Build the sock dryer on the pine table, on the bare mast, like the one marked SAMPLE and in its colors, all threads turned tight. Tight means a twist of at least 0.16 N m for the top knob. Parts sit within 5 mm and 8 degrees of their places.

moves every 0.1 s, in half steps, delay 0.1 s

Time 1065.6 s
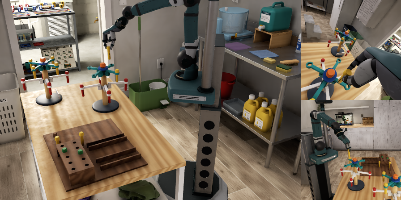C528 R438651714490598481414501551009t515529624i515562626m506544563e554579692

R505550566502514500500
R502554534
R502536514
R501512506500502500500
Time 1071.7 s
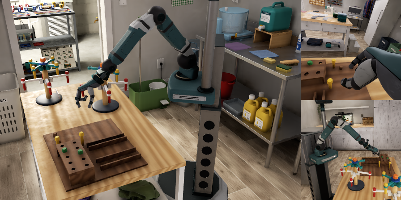C528 R415699604495585448400500508022t515521624i515572625m506543574e504600664

R487586437494496501500
R493580461494498501500
R497566482
R499538494
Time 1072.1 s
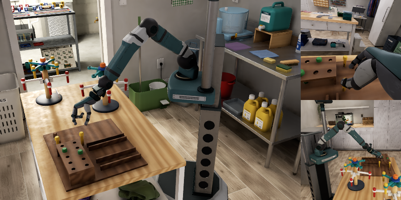C528 R413715592497583445400500506022t515521624i515572625m506543574e496612656

hold
R500502500
hold
R500502502
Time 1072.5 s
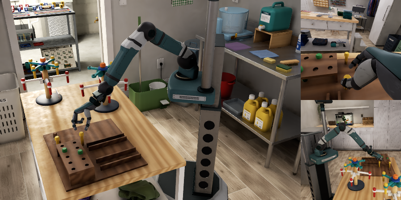C528 R413718592497583444400500506022t515521624i515572625m506543574e495613655

R500514502
R502528502
R500534502
R500530500
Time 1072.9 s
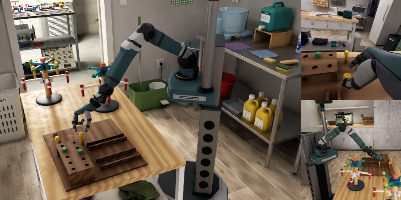C528 R414722592497583444400500506022t515521624i515572625m506543574e494616654

R500518500
hold
hold
R500498502t500505500i500496500
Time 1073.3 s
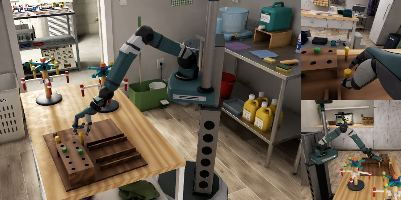C528 R413725592497583444400500506022t515521624i515572625m506543574e493617654

hold
Rt500505500i500496500
Rt500504500i500496500
Rt500504500i500496500
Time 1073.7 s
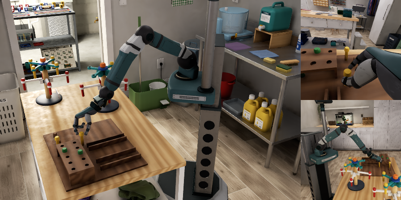C528 R413725592497583444400500506014t515527624i515568625m506543574e493617654

Rt500504500i500496500
Rt500504500i500496500
R500500500t500504500i500498500
Rt500503499i500497499
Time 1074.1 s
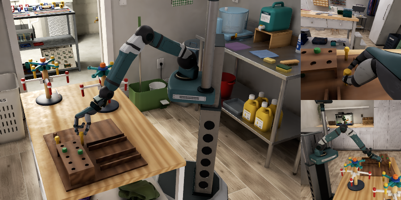C528 R413725592496583444400500506009t515530625i515565626m506543574e493617654

Rt500506498i501493498m500500497
Rt500507498
Rt500508498i501492498m500500497
Rm500500497
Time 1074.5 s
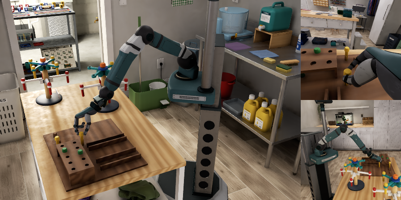C528 R413725592497583444400500506008t515531624i516564625m506543570e493617654

Rm500500497
Rm500500497
R500496500
R500474500i501493498m500500497
R500446502
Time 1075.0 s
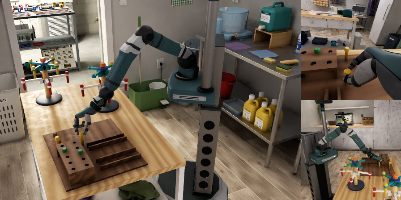C528 R413723592496583444400500506008t515531624i516564625m506544567e494616654

R502424510m500500497
R502414522500502500500
R502414548500506500500
R505422574500510500500t501508498m500501499
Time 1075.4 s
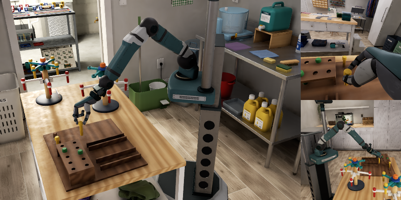C528 R414707597495583445400500508008t515531624i516564625m507544564e500605661

R506428592500514498500
R508432602500516498500
R507434610500516500500
R508434614502518500500
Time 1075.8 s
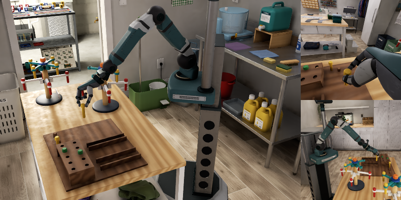C528 R415692617489583445402500519008t515531624i516564625m507544563e510593672

R509434618502520498500
R507436619500520498500
R507436619500522500500
R507436621502522500500
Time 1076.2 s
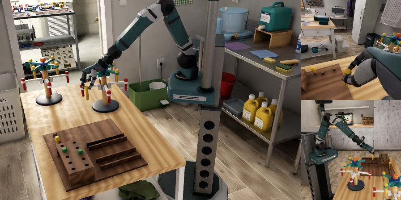C528 R417678641481583447406500534008t515531624i516564625m507544563e523585683

R507436619502522500500
R507438619502522500500
R506444615502522500500
R505452609500522498500
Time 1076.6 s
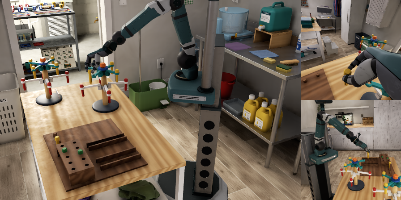C528 R418666665473583451412500548008t515531624i516564625m507544563e535581690

R504468593500520498500
R502484571500514500500
R501496540502508500500
hold
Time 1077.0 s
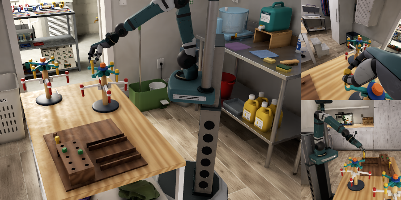C528 R419661679469583454418501557008t515531624i516564625m507544563e540580692

hold
R498500502
hold
hold
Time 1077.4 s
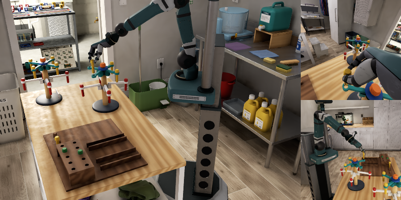C528 R419661680469583454418501557008t515531624i516564625m507544563e540580692

R500512502
R502524502
R500532502498502500500
R500536500
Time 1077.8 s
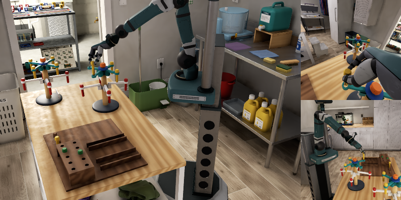C528 R419665680469583454418501557008t515531624i516564625m507544563e538580692

R500546500500500500500
R500558500
R500558502
R500552502
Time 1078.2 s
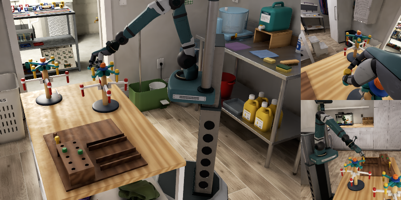C528 R419676680469583454418501557008t515531624i516564625m507544563e532582692

R502532502
hold
hold
hold
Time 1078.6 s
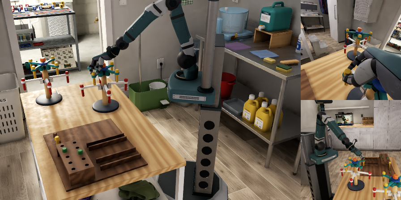C528 R419680680468583454418501557008t515531624i516564625m507544563e529582692

hold
hold
Rt501506499i500495499
Rt500502500i500498500
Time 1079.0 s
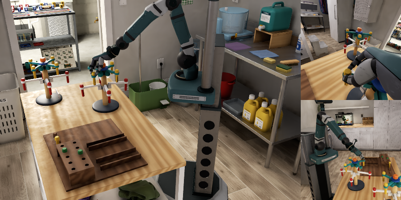C528 R419680680468583454418501557009t515531624i515564625m507544563e529582692

Rt500499500i500501500
Rt500497500i501503500
Rt500495500i500505500
Rt500492500i500507500m500499505
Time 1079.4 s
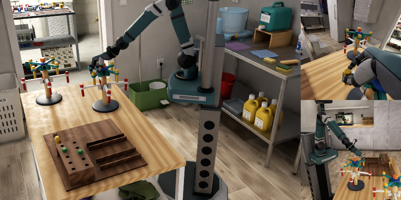C528 R419680680468583454418501557014t515527625i516568625m507544563e529582692

Ri500504500m500500506
Ri500502500m500500506
Rt500499500m500500506
hold
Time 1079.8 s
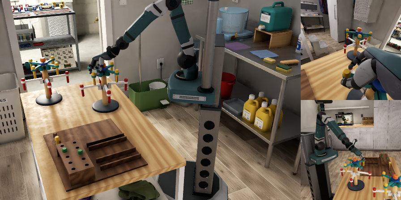C528 R419680680468583454418501557021t515521625i516572625m507544571e529582692

Rm500500503
Rm500500502
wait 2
R500474498
R496456489498498502500
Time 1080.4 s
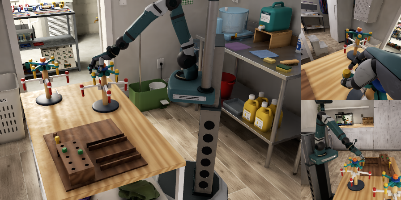C528 R419680680469583454418501557021t515521625i516572625m507544574e530582692

R484476452495494507500
R470518412490490510500
R460544389486488511500
R460550385484488513500
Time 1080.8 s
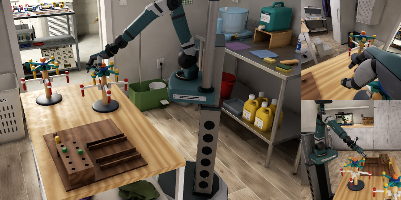C528 R415678668467579449415499553021t515521625i516572625m507544574e524584689

R464552385484488513500
R464552385482490511500
R461554383482490511500
R461554383482490511500
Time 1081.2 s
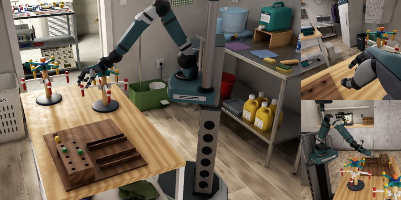C528 R406688644465570437412498547021t515521625i516572625m507544574e508592680

R463554383481490509500
R464552385479492510500
R462552385479492510500
R462552387479492508500
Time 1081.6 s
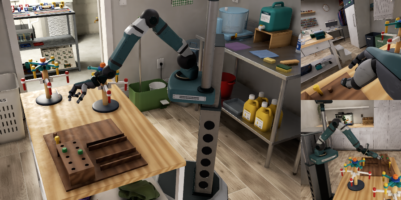C528 R398699620465559427409498541021t515521625i516572625m507544574e495606668

R462552389481492505500
R463552393481494505500
R466554398481494505500
R468554408483494505500
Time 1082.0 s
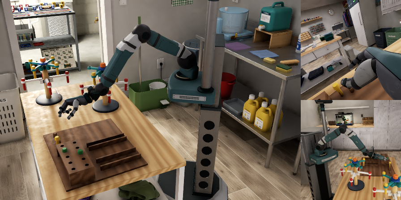C528 R390709596467547418407500537021t515521625i516572625m507544574e486625657

R475550427487496504500
R484542452490498504500
R492524477
R497508494496500501500
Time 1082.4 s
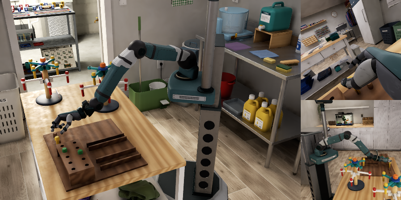C528 R386719582469539413406500534021t515521625i516572625m507544574e483639651

hold
hold
hold
hold
R498514500
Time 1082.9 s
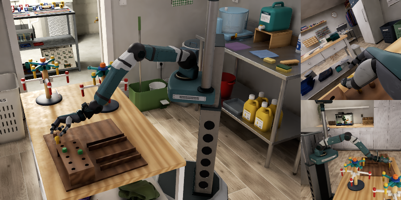C528 R386719582469538413406501534021t515521625i516572625m507544574e483639651

R498528500
R498534500
R500528502
R500516502
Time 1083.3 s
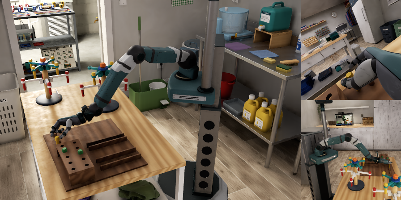C528 R385724582468538413406500534021t515521625i516572625m507544574e482644650

hold
hold
Rt500506500i499495500
R500500500
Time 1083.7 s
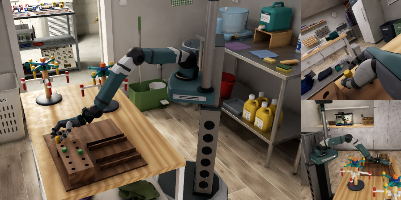C528 R385726582468538413406500534019t515523625i515571625m507544574e481645650

Rt500506500i500495500
Rt500505500i500495500
Rt500505500i500495500
Rt500505500i500495500
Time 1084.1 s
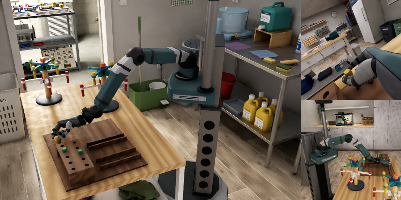C528 R385726582468538413406500534010t515529625i515565626m507544574e481645650

Rt500502499i500497499
Rt500505498i501494498m500500498
Rt500508497i501492497m500500497
Ri501493498m500500497
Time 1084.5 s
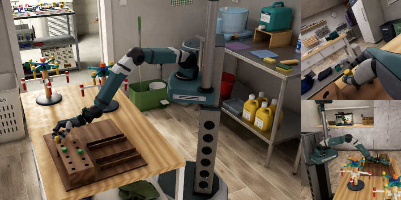C528 R385726582468538413406500534008t515530624i515563625m507544573e481645650

Ri501493498m500500497
Rt501508498m500500497
Rm500500497
R500496500
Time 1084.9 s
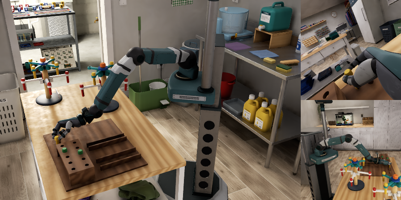C528 R385726582468538413406500534008t515530624i515563625m507544569e481645650

R500474500m500500497
R501450506
R505434530500502500500m500500497
R510432555500506500500
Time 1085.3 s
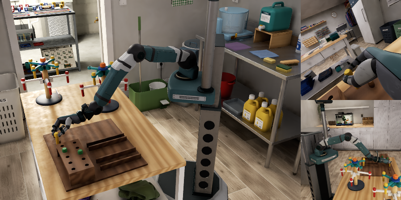C528 R386717584468538413406500535008t515530624i515563625m507544566e483637652

R514434579500508500500m500500497
R519440594500510500500
R520442604500512500500
R521444610500514500500
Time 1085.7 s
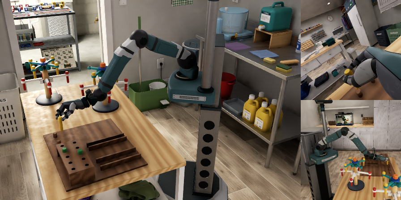C528 R389704603461538416409500542008t515530624i515563625m507544563e487620661

R522444614500514500500
R522444616500516500500
R520444616500516500500
R520444616500518500500
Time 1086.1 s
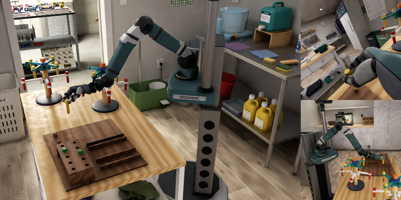C528 R393692627452538421415500552008t515530624i515563625m507544563e494605672

R520444616500518500500
R521442618500518500500
R521442618500520500500
R520444616500520500500
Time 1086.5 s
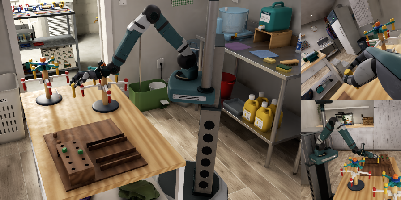C528 R398680652441538428423500563008t515530624i515563625m507544563e505594683

R521444618502520500500
R521444618502522500500
R521444618500522500500
R521444618500522500500
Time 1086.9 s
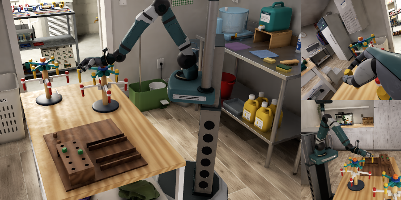C528 R402669676432538438433500574008t515530624i515563625m507544563e517587691

R521446618500522500500
R520452616500522500500
R518462615500522500500
R517476609500522500500
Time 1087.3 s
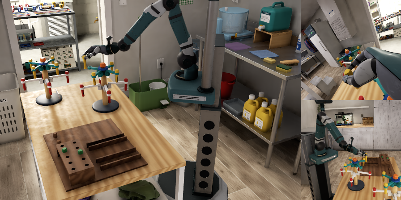C528 R406659699422538450445500584008t515530624i515563625m507544563e528583695

R514502583500516500500
R510524555500510500500
R503524530500506500500
R500510512
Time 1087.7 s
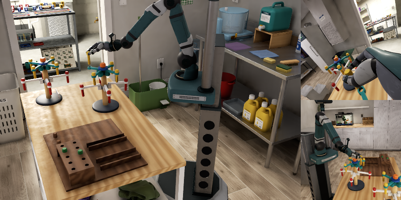C528 R408661712418538456453500588008t515530624i515563625m507544563e527583698

hold
hold
R500512500502500498500
R500524500
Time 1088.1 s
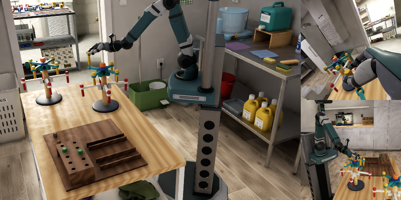C528 R408662712419538457453500588008t515530624i515563625m507544563e527583698

R500532500500500498500
R500536500
R500548500
R500556500
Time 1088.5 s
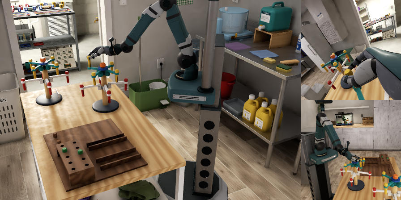C528 R408670712419539457453501588008t515530624i515563625m507544563e521585699

R498558500
R500552500
R500532500
hold
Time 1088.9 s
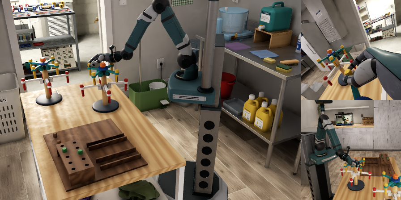C528 R408681712419539456453501588008t515530624i515563625m507544563e513589701

Rt502508498m500501500
hold
R500500500t502506499i501495499
Rt500502500i500498500
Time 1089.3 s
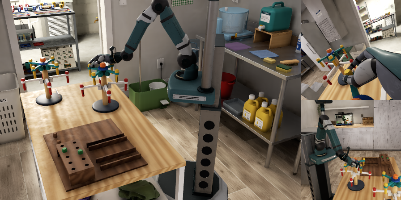C528 R408681712419539456453501588009t516530624i515563625m507545563e513589701

Rt499499500i500501500m500499500
Rt499497500i500503500
Rt499495500i500505500
Rt500493500i500507500m500499505
